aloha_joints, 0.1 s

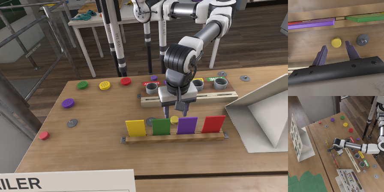R joints -36 93 91 100 87 89 132, 743 -119 43, -1 0 -100, -26 -97 0, 54. Torso joints 630. Base. Camera 1045 -323 478, -70 22 -68, 38 92 -9
[-0.637, 1.615, 1.592, 1.740, 1.524, 1.547, 2.300, 0.49, 0.630, 0.000, 0.000, 0.000]

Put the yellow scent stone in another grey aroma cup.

[-0.637, 1.608, 1.601, 1.740, 1.533, 1.538, 2.300, 0.49, 0.630, 0.000, 0.000, 0.000]
